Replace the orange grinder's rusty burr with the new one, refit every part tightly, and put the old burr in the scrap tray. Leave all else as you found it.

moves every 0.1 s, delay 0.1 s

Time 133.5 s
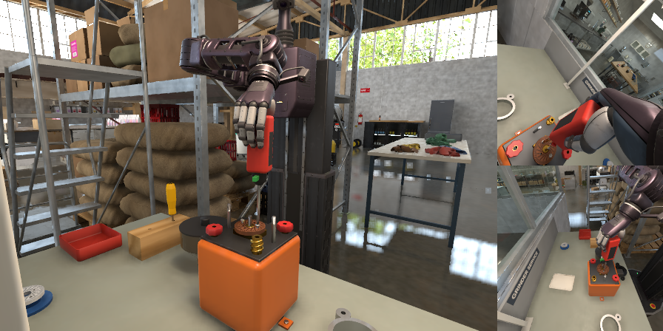C510 R510514377499600499469499405036t512512605i517561606m503561605r489560602l477555592e468462446

Rt502537488m500488497
hold
hold
hold
hold
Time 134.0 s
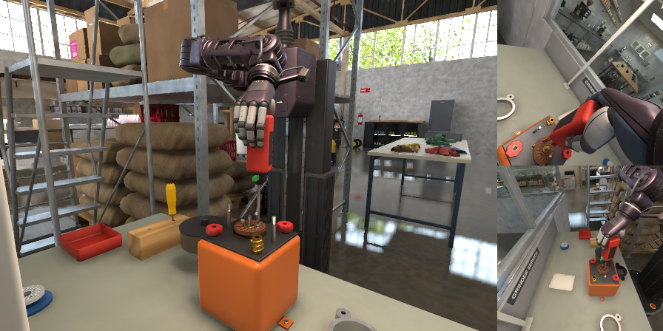C510 R510513377499600499469499405036t512512605i517561606m503561605r489561602l477555592e468462446

hold
hold
Rt502536489r500498500
hold
hold
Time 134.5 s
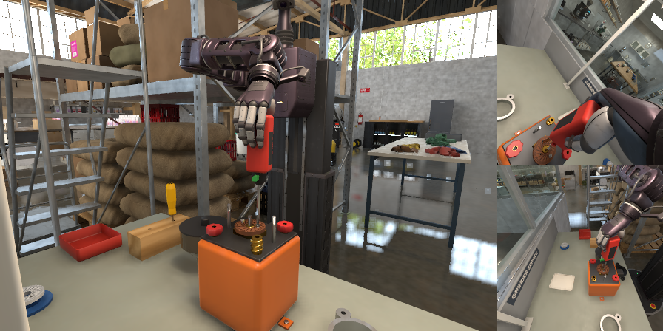C510 R510513377499600499469499405036t512512605i517561606m503561605r489561602l477555592e468462446

hold
hold
hold
hold
hold
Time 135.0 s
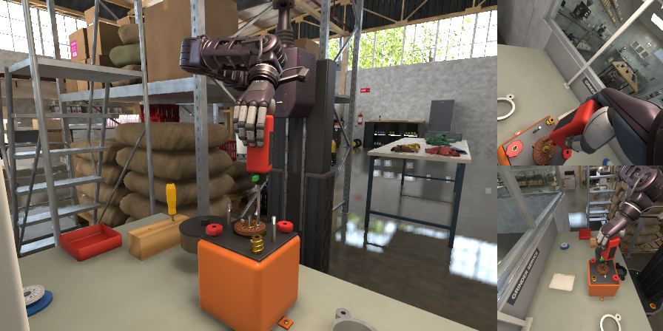C510 R510513377499600499469499405036t512512605i517561606m503561605r489561602l477555592e468462446

hold
hold
hold
hold
hold
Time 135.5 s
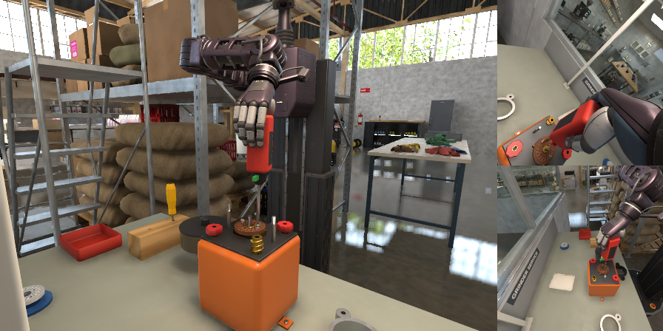C510 R510513377499600499469499405036t512512605i517561606m503561605r489561602l477555592e468462446

hold
R500498500
R500490502
R501485511
R502484523t502533490i500481495r501496499
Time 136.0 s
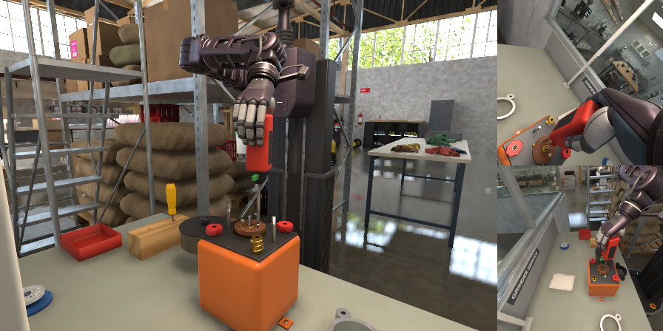C510 R509512377499600500469500405036t512513605i517561606m503561606r489561602l477555592e467461446

R502487533t502532491i501482495m501488496
R502491537t502531491r501497499e484483511
R501494532i500483495e489476510
R501496525t502530492i499484496e494477508
R502497515e497485505
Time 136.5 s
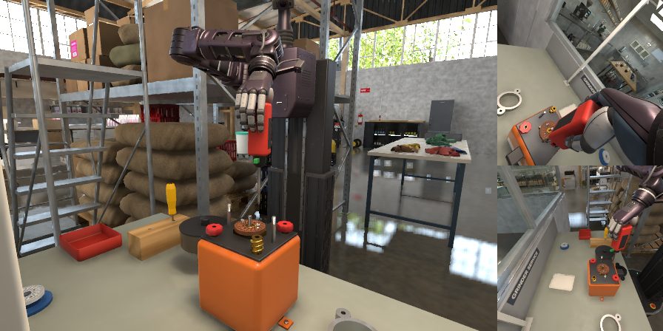C510 R510507392500600500469499405036t512513605i519561606m504561606r489561602l477555592e460453451

Re501494501
hold
hold
hold
hold
